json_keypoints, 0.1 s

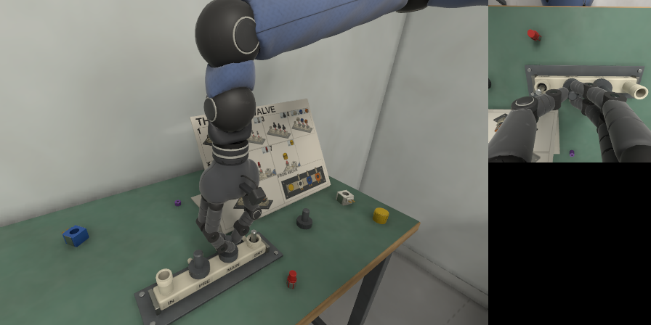R 681 -107 84, 1 0 -100, 25 97 0, 2, tips 0 -13 176, 15 11 177, -15 12 178. Base. Camera 412 152 439, 60 -66 -45, -73 -68 2
{"arm": {"points": [680.3, -106.6, 203.6, 678.3, -117.4, 83.6, 683.8, -96.5, 83.6], "thumb": [0.0, -12.6, 176.2], "index": [15.2, 10.6, 176.9], "middle": [-15.2, 12.4, 178.3]}, "base": [0.0, 0.0, 0.000]}

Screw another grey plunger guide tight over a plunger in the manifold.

{"arm": {"points": [678.4, -105.2, 204.3, 672.6, -113.6, 84.3, 684.9, -97.8, 84.3], "thumb": [0.0, 0.0, 170.6], "index": [15.2, 5.6, 174.9], "middle": [-15.2, 0.2, 173.3]}}
